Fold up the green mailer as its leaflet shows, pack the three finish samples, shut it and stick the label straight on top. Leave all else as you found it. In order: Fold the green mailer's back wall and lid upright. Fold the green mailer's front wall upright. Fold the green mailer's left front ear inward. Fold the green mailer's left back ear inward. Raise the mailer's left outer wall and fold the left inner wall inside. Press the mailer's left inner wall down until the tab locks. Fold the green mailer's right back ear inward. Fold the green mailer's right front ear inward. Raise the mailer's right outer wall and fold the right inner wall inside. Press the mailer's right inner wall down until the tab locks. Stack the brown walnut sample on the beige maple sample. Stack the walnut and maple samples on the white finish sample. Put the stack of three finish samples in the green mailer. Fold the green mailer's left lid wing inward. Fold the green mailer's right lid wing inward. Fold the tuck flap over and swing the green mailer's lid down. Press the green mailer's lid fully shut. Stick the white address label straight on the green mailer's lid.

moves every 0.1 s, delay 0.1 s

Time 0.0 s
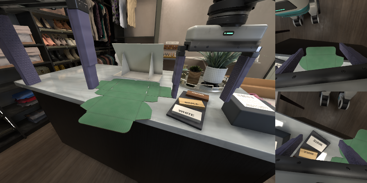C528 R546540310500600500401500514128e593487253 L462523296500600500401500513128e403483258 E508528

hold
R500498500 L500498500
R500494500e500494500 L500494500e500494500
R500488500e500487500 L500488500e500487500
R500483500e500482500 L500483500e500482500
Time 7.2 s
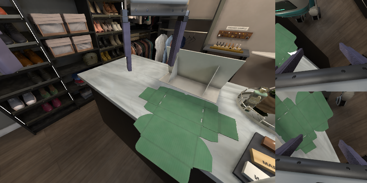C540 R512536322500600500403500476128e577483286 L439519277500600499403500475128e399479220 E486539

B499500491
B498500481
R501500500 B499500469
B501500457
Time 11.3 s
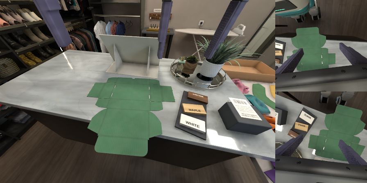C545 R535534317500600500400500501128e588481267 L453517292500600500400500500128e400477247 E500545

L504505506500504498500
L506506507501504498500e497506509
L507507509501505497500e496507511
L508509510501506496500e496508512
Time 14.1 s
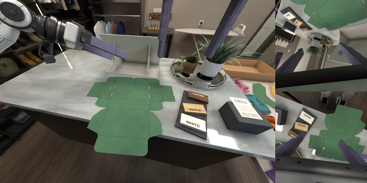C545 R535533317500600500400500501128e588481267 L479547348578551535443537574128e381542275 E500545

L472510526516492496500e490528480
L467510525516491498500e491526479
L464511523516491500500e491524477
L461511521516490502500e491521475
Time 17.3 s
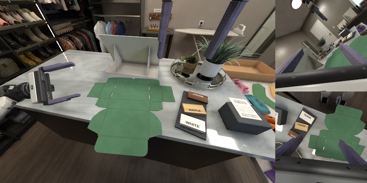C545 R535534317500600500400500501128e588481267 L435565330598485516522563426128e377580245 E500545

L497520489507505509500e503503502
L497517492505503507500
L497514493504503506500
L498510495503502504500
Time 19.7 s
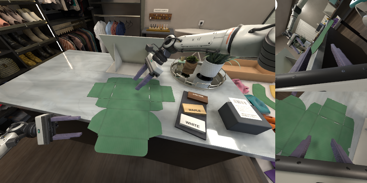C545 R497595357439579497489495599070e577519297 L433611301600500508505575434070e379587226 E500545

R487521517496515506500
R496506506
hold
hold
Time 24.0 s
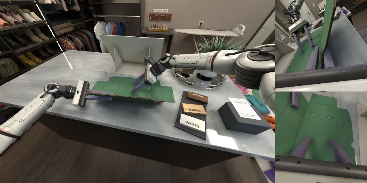C545 R493608365432573507510500600070e575533301 L466599339595529509497539408015e386585258 E500545

L500500505494501508500
L500500502
hold
L500500500500500500486
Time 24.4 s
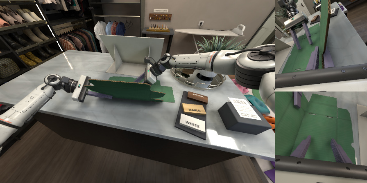C545 R493608365432573507510500600070e575533301 L466599340592539505492532406014e387580264 E500545

hold
hold
hold
L500503500497500500500
L500503502491500501500
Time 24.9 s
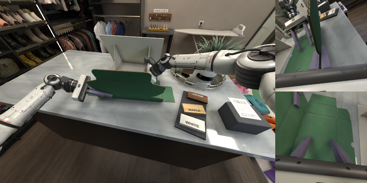C545 R493608365432573506509500600070e575533301 L466598340592539505492533406003e386580264 E500545

L500503505484500501500
L500503506481499501500
L500503505482499501500
L499504503488499500500
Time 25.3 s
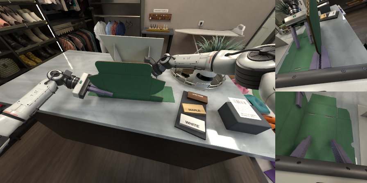C545 R493608365432573506509500600070e575533301 L466598342591541498491517402003e390578270 E500545

L499504500494499500500
hold
hold
R500499498500500498500e498490499
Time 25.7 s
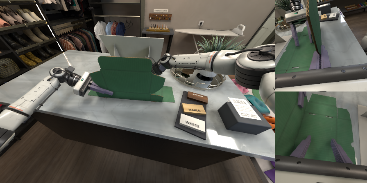C545 R493608365432573506509500600070e575533301 L467597343591541495491510401003e391577273 E500545

R500486499500501498500
R499473502500502499500
R501468500499502500497 L497505496
R505471490494505503500 L491505485497499500500
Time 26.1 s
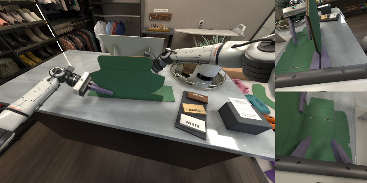C545 R493601364433574507511500599070e575527300 L467597343591540496491509401003e391577273 E500545

R509475480489508507500 L484505473498498500500
R511476474486509509500 L480505466498498500500
R511475473485509510493 L479505465497498501500
R511475474486509509500 L479505466497498501500
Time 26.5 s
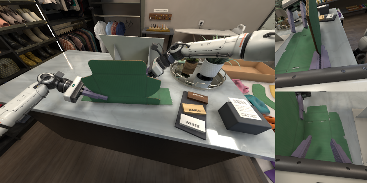C545 R497589356427568504522518596062e585519295 L460597332592540499495509401003e383577262 E500545

R511476475486508509497e528489483 L480505466497498500500
R511477476486508509500 L479506465497498500500
R511479478485509509500 L479506465e478475464
R511484483485509508500 L479506465498499501500
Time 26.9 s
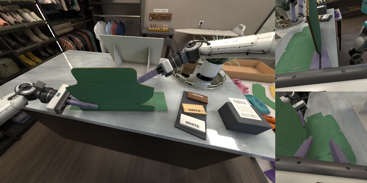C545 R502578345418557502531541586059e598515288 L451597319592540503499509400003e373572246 E500545

R511488490485508507497e519509490 L480506467497498500500
R510494497484508506500 L485505479497499495500
R510500504484508506500 L491504491497501490500
R508505510484508506500 L492503497496501486500
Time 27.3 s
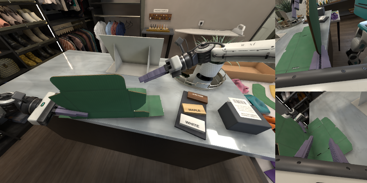C545 R507574341413549501536563569056e607517283 L444596309593536504501510400003e365559234 E500545

R507508512483507505500 L491504498496500484500
R507509514483507504500 L491505498497499484500
R507510516483507504500 L490506498497499485500
R507511517483508504500e497519507 L492508499496499490500
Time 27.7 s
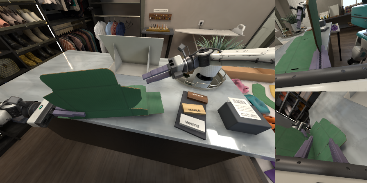C545 R510577346409542500537581546056e606522285 L442594309599517503502509400003e367566234 E500545

R507510517484508504500 L495509499
R508510517484508504500
R507510517483507505500
R507511517483507505500
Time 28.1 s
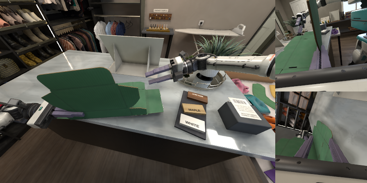C545 R514581353406535500535592519056e604530288 L441594308599512503502508400003e368568234 E500545

R507510516485507504500
R504506510491505502500
R500502504
hold
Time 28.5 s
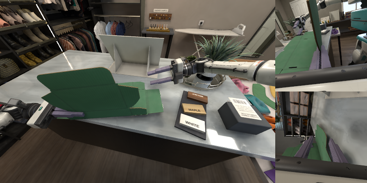C545 R517584358405530502530595499056e601536291 L441594308599512503502507400003e368568234 E500545

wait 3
R498501501
hold
R498501501
hold
hold
R492509502505498505496
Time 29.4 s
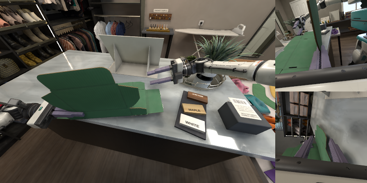C545 R517585359405531502531595500056e601536291 L441594308599512503502508400003e368568234 E500545

R485518502510497510490
R474521502509498508500
R464517502506499504486
R458513502503500500500e477506511
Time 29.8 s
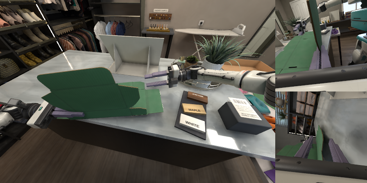C545 R510590359402521502521597510050e597545293 L441594308599512503502507400003e368568234 E500545

R458510502501500497496e478499509
R458508502500501496500e478498509
R460508501500501496500e479500508
R475505501
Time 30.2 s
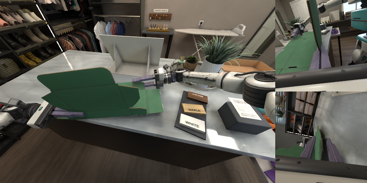C545 R492595360403523502523596513038e587547297 L441594308599512503502507400003e368569234 E500545

hold
hold
R499500500500500500462
hold
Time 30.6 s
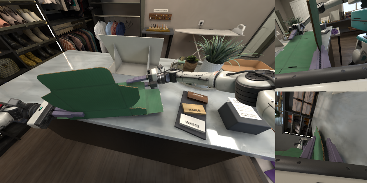C545 R486596360403525503525596513038e584547298 L441594308599512503502507400003e368568234 E500545

R499501501
hold
hold
hold
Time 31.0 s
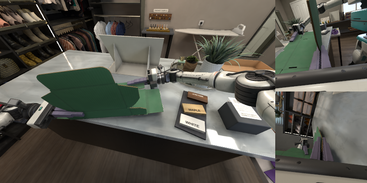C545 R486596360403524502524596514005e584548298 L441594308599511503502507400003e368569234 E500545

hold
hold
hold
hold
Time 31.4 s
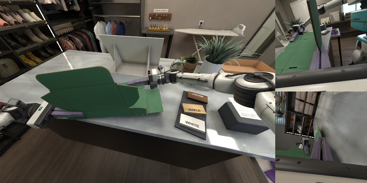C545 R486596360402522502522597513005e584549298 L441594308599511503502507400003e369569234 E500545

hold
R500503502
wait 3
R496487499507499496500
R493473497514497496500
R493476497517496496500
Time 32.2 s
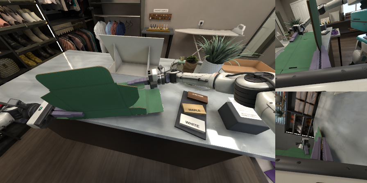C545 R486594359402522502522596517005e585548298 L441594308599510503502507400003e369569234 E500545

R496489497516496497500
R498495497516496497500
R498495497517496496500
R497496496517495495500
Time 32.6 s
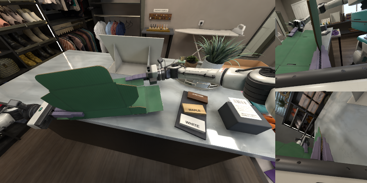C545 R484586358402521503521589542004e588544297 L441594308599509503503507400003e369569234 E500545

R497497496517495495500e501489500
R497498495517495495500
R498498494518495495500
R498498494518494495500
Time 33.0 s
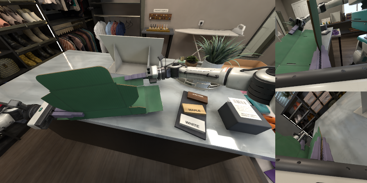C545 R483583356402521504519575563005e590544296 L441595309599510504503507400003e369569234 E500545

R497499494518495494500
R497499494518495494500
R497500494517495495500
R500506495516496497500 L501508499499501503500
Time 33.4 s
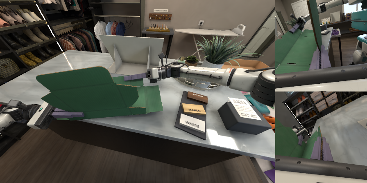C545 R483580353402521503514556582004e593544295 L440595308599510504503507400003e369569234 E500545

R503513495516497499500 L502509499499501506500
R505518495515498501500 L503508499499501508500
R505518496514498502500 L504508499499500510500
R506518496514499502500e504517495 L504507499499500511500
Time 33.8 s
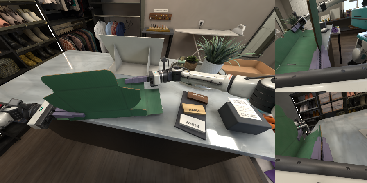C545 R485584351401515502507537593004e595551293 L441596308599516503502507400003e368567234 E500545

R506519496514500502500e504517494 L505507499499499512500
R506520496514500502500e504517493 L505507499499499512500
R506520496514501502500e503517493 L504507500499499512500
R506518496514501504500 L503507500499499513500
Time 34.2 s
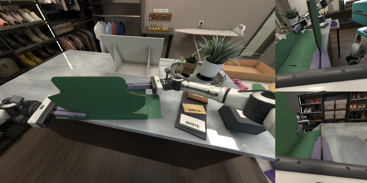C545 R488591348400506501502518598003e596561290 L444596308596527503501507400003e367563234 E500545

R506516495513502506527 L504507500499499513500
R505510497508502505500 L503508499499498509500
hold
hold
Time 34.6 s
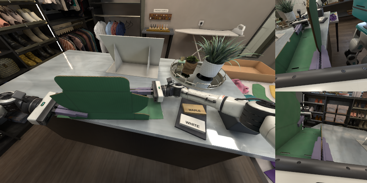C545 R490597346400503501501500600004e597568288 L445597308593537503500508400003e366560234 E500545

hold
R500499500500500502500
R499500499500500500504
R498499497498499493500
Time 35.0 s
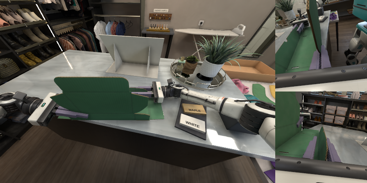C545 R490598346400501502502500600030e597569287 L445597308593538503500507400003e366559234 E500545

R497497495495498487503
R497496494495498484500
R498498494495499483504
R498498494495499482500
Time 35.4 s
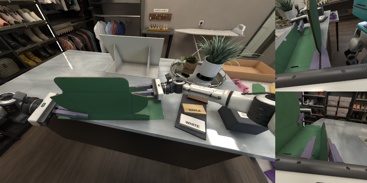C545 R490597345401517500501505600038e599560289 L445597308593538503500507400003e366559234 E500545

R498497494495498482503
R498497494495498483500e490456510
R499498492496499484500
R500502484503499489500
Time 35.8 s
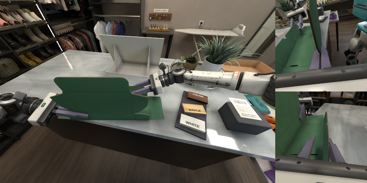C545 R489595342409541496502512599046e598542293 L445597308593538503500507400003e366559234 E500545

R499507476510499494500
R499512474509499498500
R497512475506499500500
R495510482
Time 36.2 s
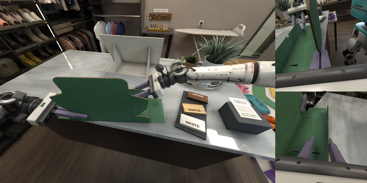C545 R490597336415552503504502600047e601533291 L445597307592538500498505400003e366560234 E500545

hold
R496502493
R496501495
R497495507495497501500
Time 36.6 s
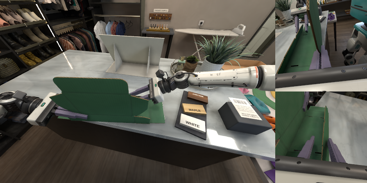C545 R490599333415552505505499600047e603534289 L445597307592538500497505400003e366560234 E500545

R497489520492497501500
R498490530492498501500
R499493531494499501500
R500497521496500501500
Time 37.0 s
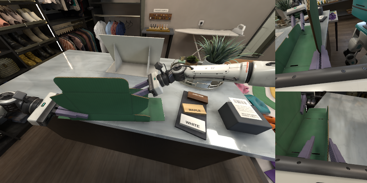C545 R489596340414552498502507600046e597535293 L445597308592538502500507400003e366559234 E500545

Re493497503
R500500501500501500500
hold
hold
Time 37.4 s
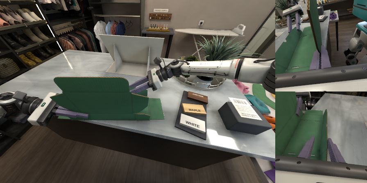C545 R489595346414551496502511599046e593535295 L445597308592538503500507400003e366559234 E500545

R500500501
hold
R509496501502500500500
R526488502506499500500
R537483509507499498504
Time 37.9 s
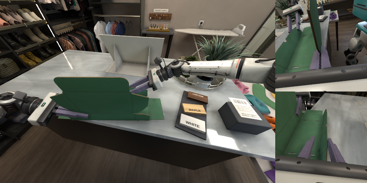C545 R491595346414551497502510600046e595534294 L445597308592538503500507400003e366559234 E500545

R536486517506499494500
R528492527504499490510
R520498537501499486500
R514507537500500486500
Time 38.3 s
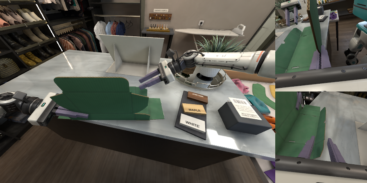C545 R505589353419558501501500600045e599529291 L445597308592539503500507400003e366559234 E500545

R510520529500500489500
R506532517500500493495
R501541506
R499535492
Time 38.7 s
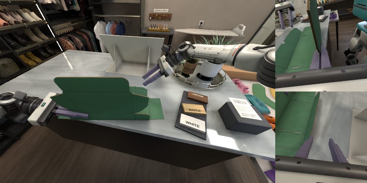C545 R510596365429570500500501600055e585531298 L445597308592539503500507400003e366559234 E500545

R499518476501501500510e521492492
R497503466500501501507e528483487
R494499464500500502500
R487500469500499505500
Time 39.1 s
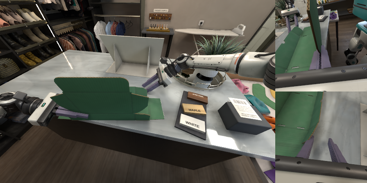C545 R510606357429570501502500600050e592531295 L445598308592539503500507400003e366559234 E500545

R478500474499499509500
R471500480499500511491
R467500486500500511500
R467499494500499510471
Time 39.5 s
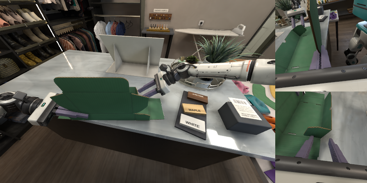C545 R501605345421562501501500600053e599534292 L445597308592539503500507400003e366559234 E500545

R470499500500499507500
R475501500499499504474
hold
hold
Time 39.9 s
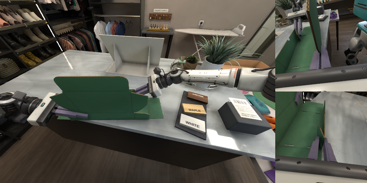C545 R490605345415553502502500600008e596541294 L445598308592539503501506400003e365558233 E500545

R494501497 L502504501
R494501497500500500519
hold
hold
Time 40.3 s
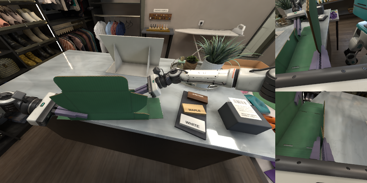C545 R490605345415553502501499600008e595541294 L444598308592539503501506400003e365558234 E500545

hold
hold
R498501499499500500500
R505501501499500499530
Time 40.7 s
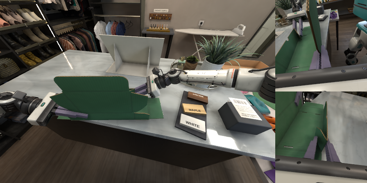C545 R489605344415553501501500600027e595541294 L445598308592539503501507400003e366558234 E500545

R515501504500500498500e504494499
R529500503500500494514e511484494
R542501494500500488500e516470490
R545501481500500485500
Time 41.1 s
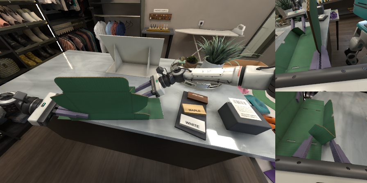C545 R497606344419558501501500600062e597538293 L445598308592539504501507400003e366559234 E500545

R540501470500500486500
R535502463499500487496
R534502459499500487500e522475476
R527501457499499490500e526488474
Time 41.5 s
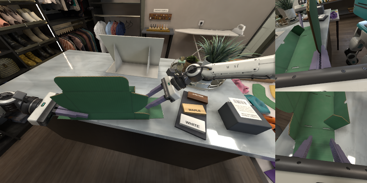C545 R514606331432574501502500600062e606522285 L445598308592540504501507400003e366558234 E500545

R515501453500499494500e526498475
R506501450e524504476
R501500449e522508477
R500500449e523513476
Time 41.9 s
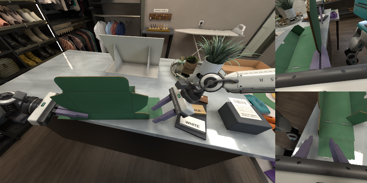C545 R520606309438579501501499600058e618520273 L445597308592540504501507400003e365558234 E500545

R499500450e521517477
R488501465499500503500e512522490
R469500492499500509500e496523512
R466500515499499511500
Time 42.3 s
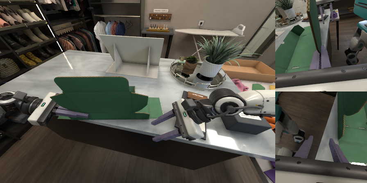C545 R516606292435576502502499600058e626527265 L445598308592540504501507400003e365559234 E500545

R480500527
R490499531500500504500
R489499528500500506500
R482500524500500508500
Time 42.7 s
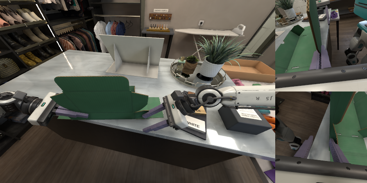C545 R508606303428569500501500600058e621533273 L445598308592540504502507400003e365558234 E500545

R475500519500501510500
R472500513500501510491
R471500509501500510500
R472500503501500508466
